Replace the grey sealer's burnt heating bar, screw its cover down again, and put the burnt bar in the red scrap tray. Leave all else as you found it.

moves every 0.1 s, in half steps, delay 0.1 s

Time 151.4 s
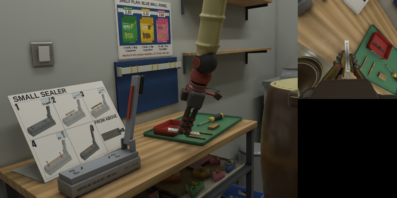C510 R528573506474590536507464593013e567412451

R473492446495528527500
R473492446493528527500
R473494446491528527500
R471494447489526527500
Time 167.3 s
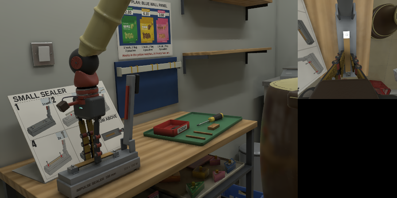C510 R454573448500600501572500431018e521425425

R504470500
R502466500
hold
hold
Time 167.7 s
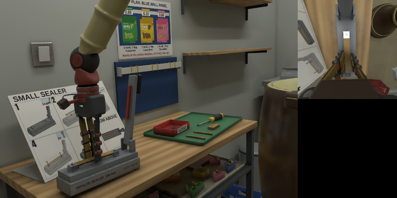C510 R454571448500600499572499431019e522423425

hold
hold
hold
hold
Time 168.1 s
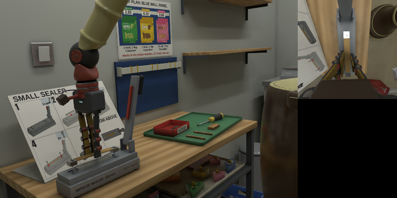C510 R454569448500600500573500431018e523422424

hold
hold
hold
hold
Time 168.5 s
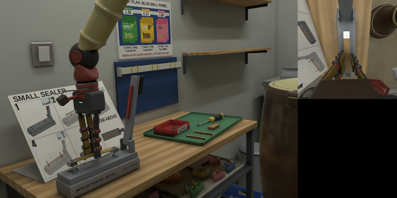C510 R454569448500600500573500431018e523422424

hold
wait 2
R502502498
R500508496
R502512496
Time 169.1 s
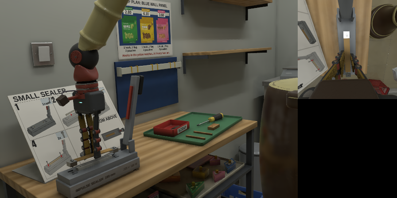C510 R454569448500600500573500431018e522422425

R502512498
R504512500
R502510500
R502508500
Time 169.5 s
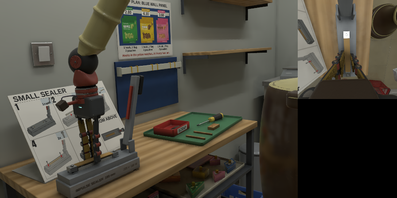C510 R454572447501600500572500431019e521425424

hold
hold
R502486500
R504470500
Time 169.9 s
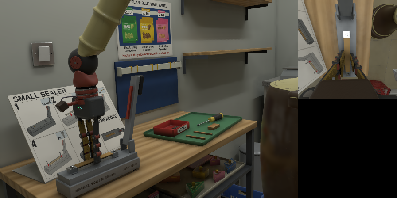C510 R454573447501600500572500431018e521425425

R502466500500500502500
hold
hold
hold
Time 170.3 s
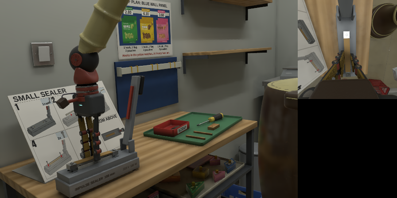C510 R454569448499600500572500431019e523422424

hold
hold
hold
hold
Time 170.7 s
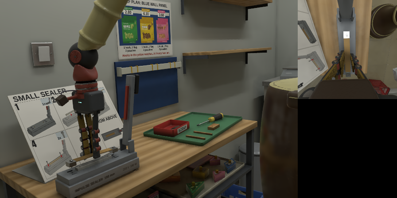C510 R454569447500600500573500431018e522422424

hold
hold
hold
hold
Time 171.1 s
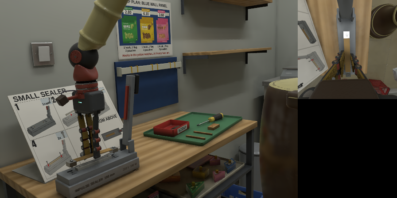C510 R454569447500600500572500431018e523422424

hold
hold
R504500498504500498500
R502506498506500495500
R502510498
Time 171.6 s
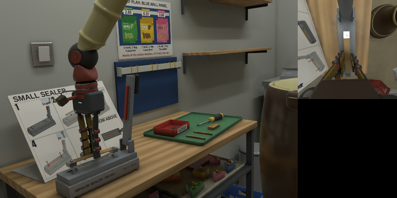C510 R454569447501600501572500431018e522422424

R502510498
R504506500
hold
hold
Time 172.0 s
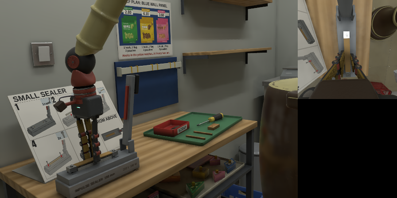C510 R454572447502600502573500431018e521425423

Re496518498
hold
hold
hold
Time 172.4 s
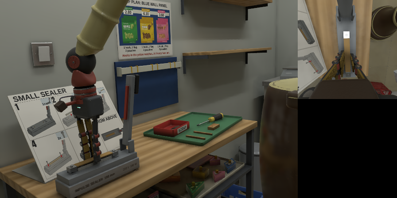C510 R454572447502600503572500431018e521425423

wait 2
R504498500
R504500500
R504502500
R502502500
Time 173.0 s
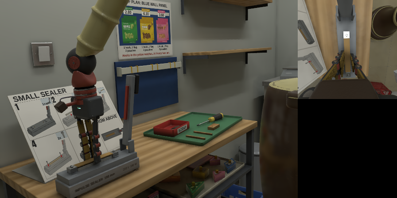C510 R454573447502600502572500431018e521425423

R502502498
R502500498
hold
hold
R504500500500500500517
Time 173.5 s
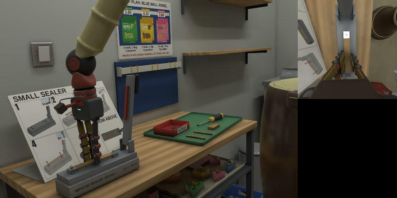C510 R454573447502600502572500431018e520426423

hold
hold
hold
hold
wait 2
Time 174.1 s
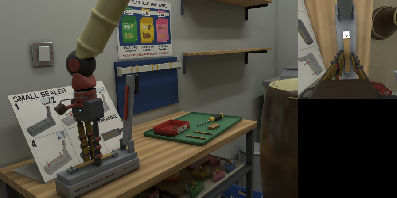C510 R454574447503600502572500431028e520426424

hold
hold
hold
R502480498502500500514
R502466502
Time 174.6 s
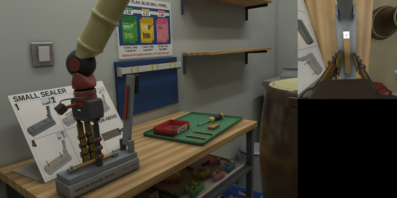C510 R454574447503600503572500431036e520426424

R500456520
R500460544498500500500
R493474577
R496496601498502500500
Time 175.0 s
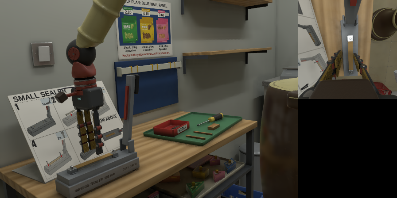C510 R453566454502600503572500431044e523422425

R499510611
R503512610
R516512605
R528510604
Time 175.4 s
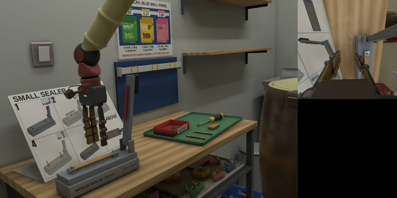C510 R453568477503600501572499430050e522429438

R544508600502502502500
R556506595
R569504588
R576502583500500502500
